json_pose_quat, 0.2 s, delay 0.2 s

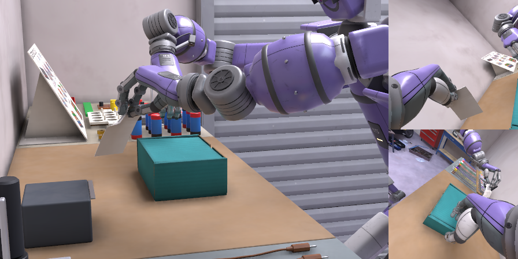R 512 -134 958, 2 -4 -100, 3 100 -4, 40, tips 15 19 125, 21 74 125, 4 75 125, -13 75 122. L 643 156 1017, 53 -54 -65, -44 48 -76, 0, tips 15 -43 123, 21 -51 126, 4 -54 124, -12 -48 120. Base. Camera 767 1183 1197, -22 -95 -21, -97 23 -1
{"right": {"position": [0.512, -0.134, 0.958], "rotation": [0.012, 0.015, 1.000, -0.019], "gripper": 0.040, "thumb": [0.015, 0.019, 0.125], "index": [0.021, 0.074, 0.125], "middle": [0.004, 0.075, 0.125], "ring": [-0.013, 0.075, 0.122]}, "left": {"position": [0.643, 0.156, 1.017], "rotation": [0.160, -0.335, 0.845, -0.385], "gripper": 0.000, "thumb": [0.015, -0.043, 0.123], "index": [0.021, -0.051, 0.126], "middle": [0.004, -0.054, 0.124], "ring": [-0.012, -0.048, 0.120]}, "base": [0.000, 0.000, 0.000]}

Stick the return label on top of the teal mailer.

{"right": {"gripper": 0.041, "index": [0.021, 0.075, 0.126]}, "left": {"position": [0.587, 0.084, 1.019], "rotation": [0.074, -0.163, 0.900, -0.398], "thumb": [0.021, -0.075, 0.105], "index": [0.018, -0.027, 0.113], "middle": [0.005, -0.042, 0.118], "ring": [-0.012, -0.047, 0.120]}}
